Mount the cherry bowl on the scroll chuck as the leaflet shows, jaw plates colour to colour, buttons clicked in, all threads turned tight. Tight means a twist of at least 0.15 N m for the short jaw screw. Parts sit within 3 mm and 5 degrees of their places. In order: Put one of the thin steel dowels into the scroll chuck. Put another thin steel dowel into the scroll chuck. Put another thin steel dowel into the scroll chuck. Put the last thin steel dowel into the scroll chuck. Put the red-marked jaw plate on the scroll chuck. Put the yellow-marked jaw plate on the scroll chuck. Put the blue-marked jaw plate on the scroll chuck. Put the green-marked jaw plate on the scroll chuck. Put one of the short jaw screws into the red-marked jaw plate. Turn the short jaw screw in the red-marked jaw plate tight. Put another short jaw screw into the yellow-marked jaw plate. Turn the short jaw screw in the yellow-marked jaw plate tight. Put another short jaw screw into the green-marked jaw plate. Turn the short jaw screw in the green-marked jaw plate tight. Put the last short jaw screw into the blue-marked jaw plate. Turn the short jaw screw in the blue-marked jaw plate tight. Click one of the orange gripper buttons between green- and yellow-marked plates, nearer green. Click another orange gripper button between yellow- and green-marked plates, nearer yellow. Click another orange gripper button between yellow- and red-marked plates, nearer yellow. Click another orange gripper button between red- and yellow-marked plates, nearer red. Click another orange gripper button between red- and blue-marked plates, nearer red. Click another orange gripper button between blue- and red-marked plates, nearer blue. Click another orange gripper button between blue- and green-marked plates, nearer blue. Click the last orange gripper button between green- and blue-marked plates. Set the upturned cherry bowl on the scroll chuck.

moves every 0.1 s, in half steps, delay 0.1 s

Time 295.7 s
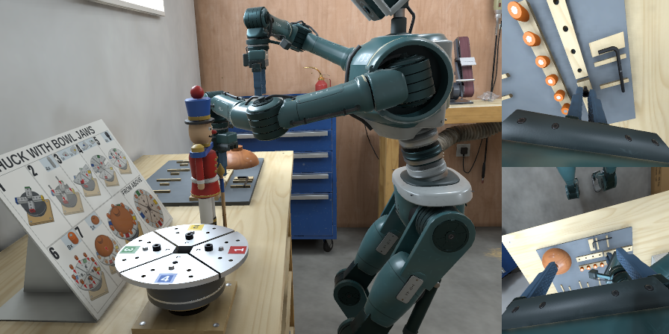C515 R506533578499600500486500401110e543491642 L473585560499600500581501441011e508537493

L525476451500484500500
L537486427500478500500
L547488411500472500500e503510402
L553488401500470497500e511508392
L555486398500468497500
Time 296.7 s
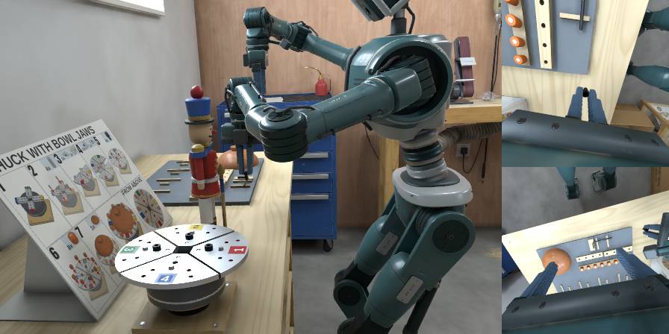C515 R506533578500600500486500401110e543492642 L495577517498600501598502482011e518540444

L554486399498486499500
L552486398500488500500e575474401
L554488397501484498500e587466406
L555486398500478497500
L554486399500476497500
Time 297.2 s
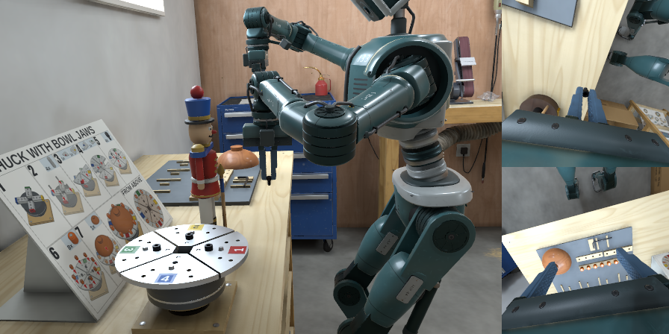C515 R506533578500600500486500401110e543491642 L509574491498600501600502497011e538533420

L553486401498476499500
L553486401500476500500
L552486398500466500500
L552486398500456500500
L552486398500448497500e655428487
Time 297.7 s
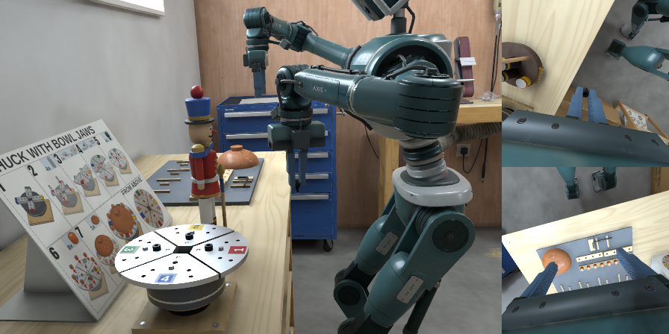C515 R506533578500600500486500401110e543492642 L525570462498600500596502528011e574517405

L554484399500446497500e650438506
L552484398500450500500e644450522
L552486398500456500500
L554486397498462499500
L552486398498466499500
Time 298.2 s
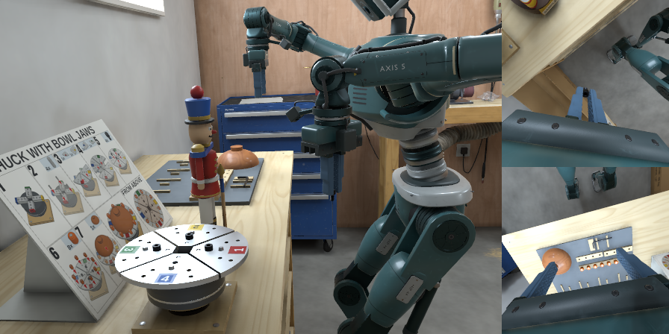C515 R506533578499600500486500401110e543492642 L537566439499600501578501562011e610504411

L549486403500468500500
L542486408500470500500e560492534
L518490421498474499500e521500512
L488494436498478499500
L447496454498480499500
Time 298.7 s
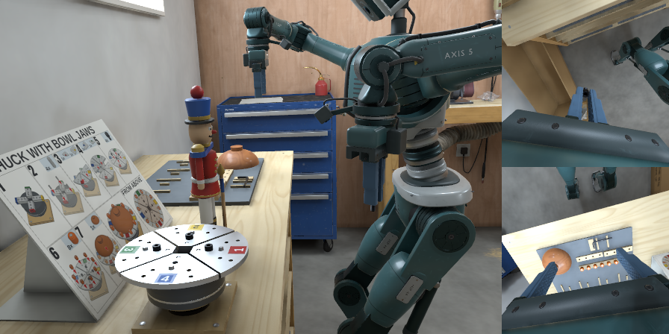C515 R506533578499600500486500401110e543492642 L545563414499600501557500582011e621501417

L416498467498480499500
L394500475498480499500
L387502477499482502500
L387500477499486502500e393542467
L387500477499488502500
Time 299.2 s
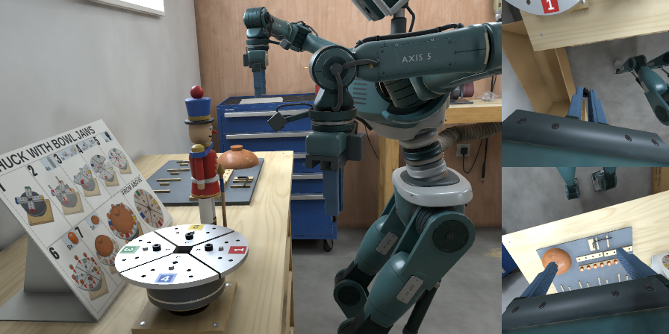C515 R506533578499600500486500401110e543492642 L520563407499600500543500590011e595507407

L386500479499488502500
L387502477499488502500
L387500477499484502500
L387502477499482502500
L387502477499478502500
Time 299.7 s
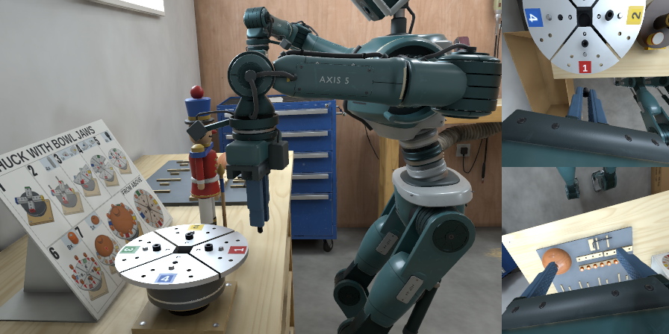C515 R506533578499600500486500401110e543492642 L494563401499600501532500595011e565522407

L390502477497476500500
L401502481497480500500
L422504485497484500500
L452512489499490502500
L475522493
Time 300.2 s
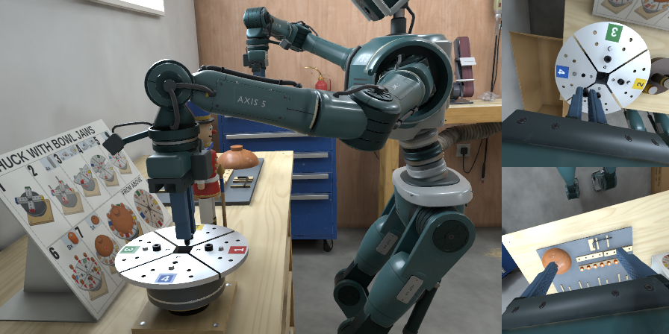C515 R506533578499600500486500401110e543492642 L470564397500600501515499599011e538528419

L489522494
L497516497499500502500
hold
L500500500
hold
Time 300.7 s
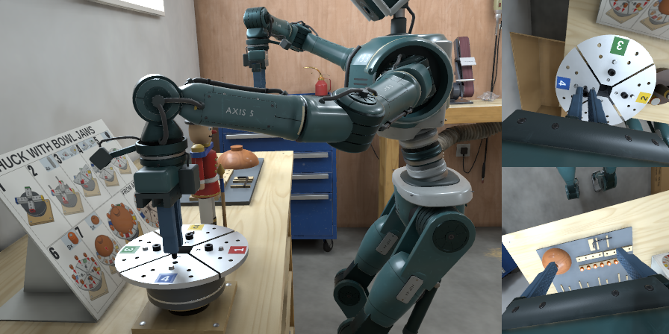C515 R506533578499600500486500401110e543492642 L467568396499600500514500599011e538529419

hold
hold
L500504500
L500508500
L500510500
L501508498
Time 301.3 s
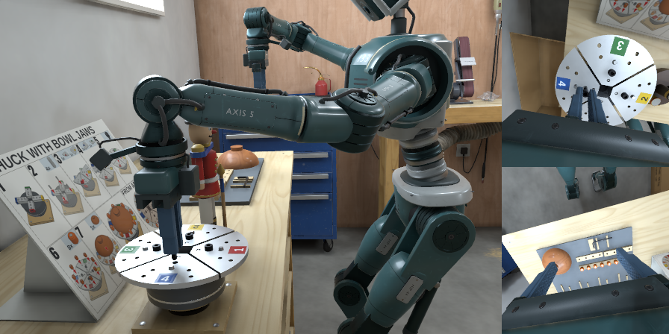C515 R506533578499600500486500401110e543492642 L467569396499600500514500599011e538529419

L501510498
L500512500
L500512500
L500508500
L500504500
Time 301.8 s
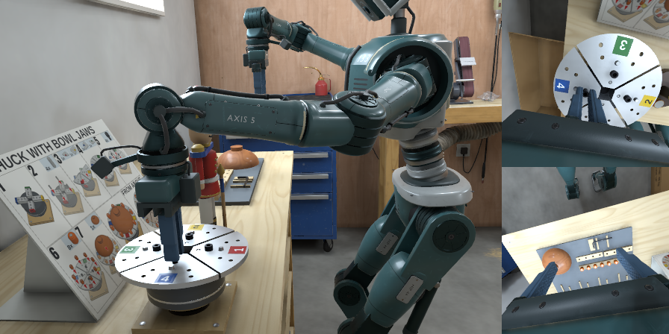C515 R506533578499600500486500401110e543492642 L467572396499600500514500599011e538530419

hold
hold
L500502500500544500500e503492497
L500502500500590500500
L500502500500612500500
L500502500500616500500
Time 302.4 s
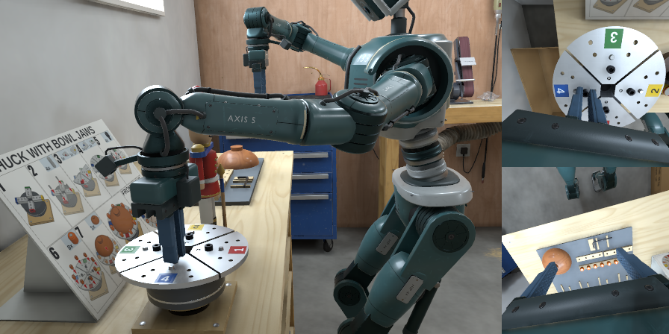C515 R506533578499600500486500401110e543492642 L467572396499600500560500580011e539529419

L500502500500616500500
L500502500500614500500
L500502500500614500500
L500500500500616500500
L500500500500616500500e501494498
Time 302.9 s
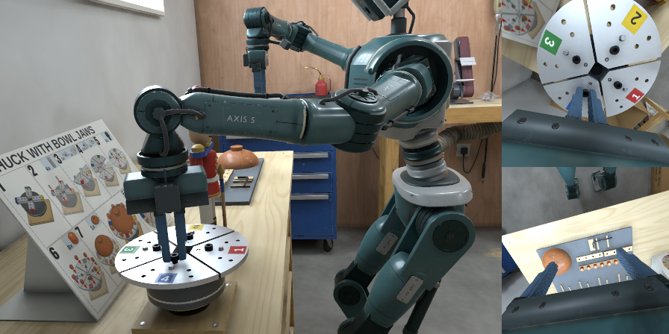C515 R506533578499600500486500401110e543492642 L467572396499600500600501500011e538529419

L500500500500614500500
L500500500500614500500
L500500500500614500500
L500500500500616500500
L500500500500616500500
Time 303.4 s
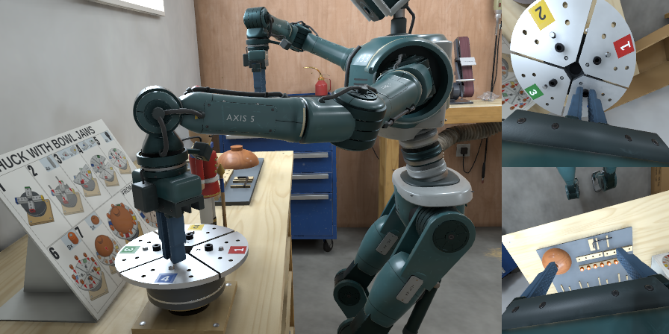C515 R506533578499600500486500401110e543492642 L467572396499600500552500414011e539528419

L500500500500614500500e504494498
L500500500500614500500
L500500500500614500500
L500500500500614500500
L500500500500616500500
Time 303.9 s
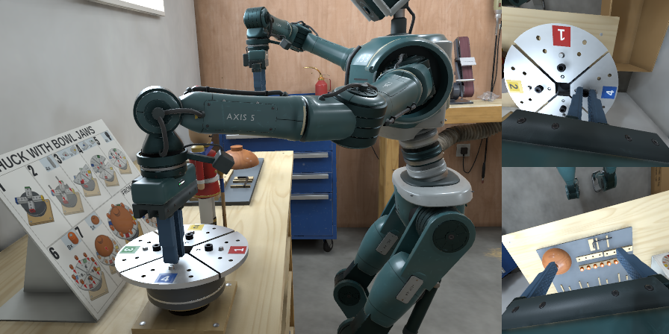C515 R506533578499600500486500401110e543492642 L467572396499600500454499411011e539528419

L500500500500616500500
L500500500500614500500
L500500500500614500500e500490497
L500500500500614500500
L500500500500614500500
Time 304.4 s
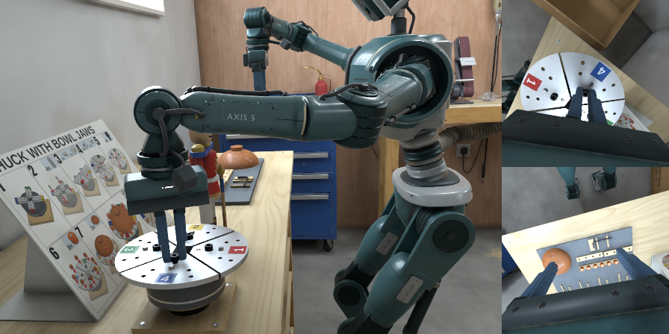C515 R506533578499600500486500401110e543492642 L467572396499600500400499494011e539526418

L500500500500614500500
L500500500500612500500
L500500500500594500500
L500500500500570500510
L500500500500538500507
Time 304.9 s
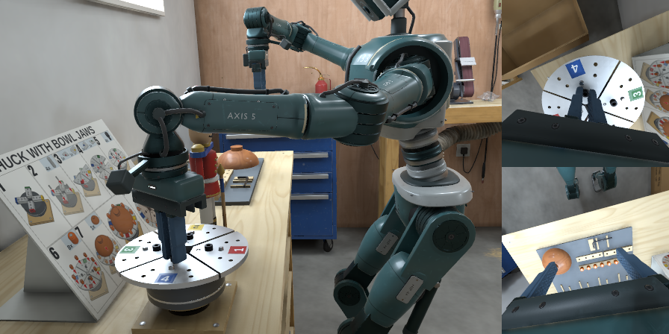C515 R506533578499600500486500401110e543492642 L467572396499600500434500575012e539527418

hold
hold
L500500500500492500500
L500500500500454500500
L500500500500412500500
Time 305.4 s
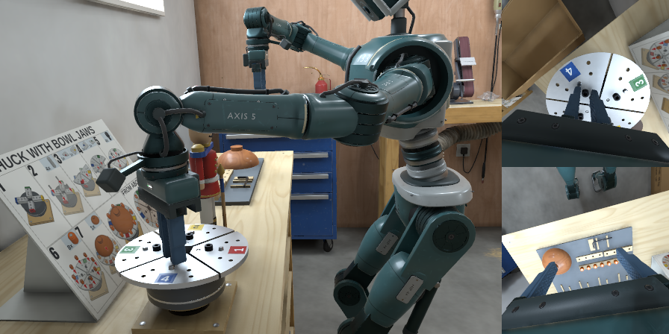C515 R506533578499600500486500401110e543492642 L467572396499600500439500579018e539527418

L500500500500388500500
L500500500500384500500e498494499
L500500500500384500500
L498498499500382500500
L500500500500384500500
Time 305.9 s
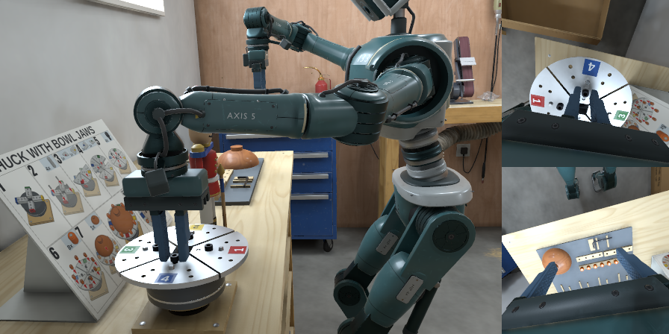C515 R506533578499600500486500401110e543492642 L467572396499600500400499493018e539527418

L500500500500384500500
L501500498500384500500
L500500500500384500500
L500500500500384500500
L500500500500382500500
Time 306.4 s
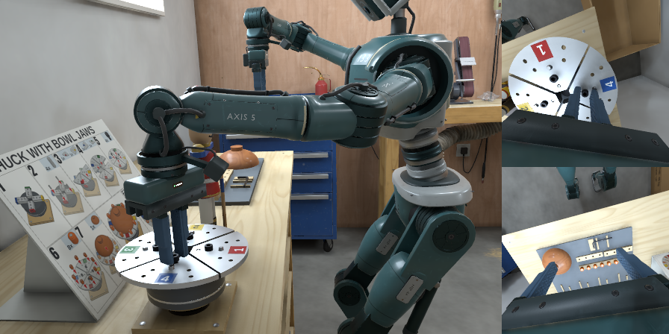C515 R506533578499600500486500401110e543492642 L467572396499600500456499410018e539528419

L500500500500382500500e500498500
L500500500502384501500
L500498500502384501500
L500500500500384500500
L500500500500384500500
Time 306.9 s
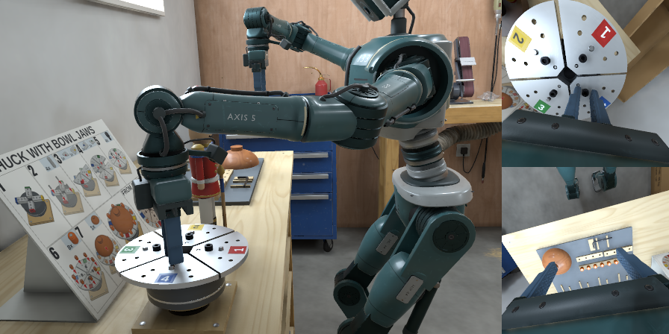C515 R506533578499600500486500401110e543492642 L467572396499600500564501423018e539528419

L500500500500384500500
L500500500500382500500e503498500
L500500500500382500500
L500498500500384500500
L500500500502384501500
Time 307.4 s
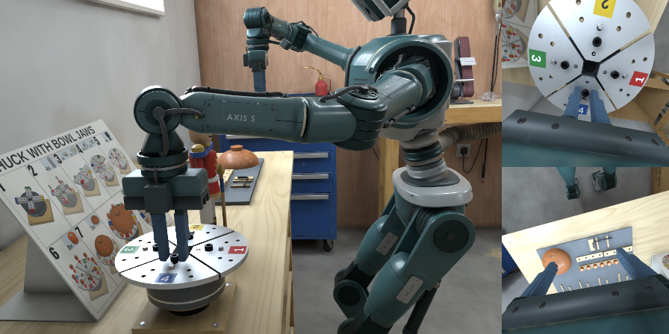C515 R506533578499600500486500401110e543492642 L467572396499600500599501516018e539529419

L500500500500384500500
L500500500500386500500
L500500503500402500500
L500500500500426500500
L500500500500458500500
